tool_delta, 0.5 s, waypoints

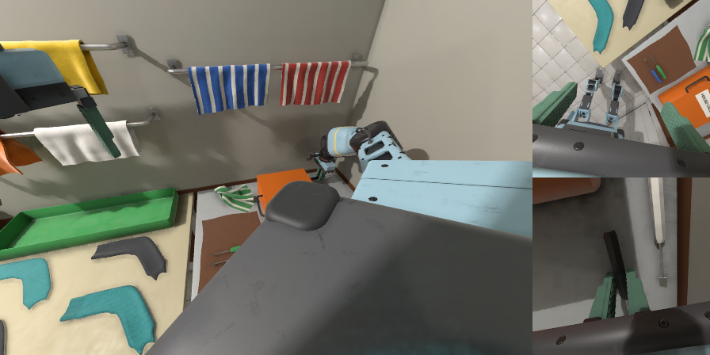R 277 590 706, -2 100 10, -28 -10 96, 15. L -266 138 181, 0 100 0, 58 0 81, 110. Base. Head -54 40. Camera 1417, 0 64 76, 100 0 0

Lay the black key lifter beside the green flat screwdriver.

R525480393501499501485 L500500500 B500500500
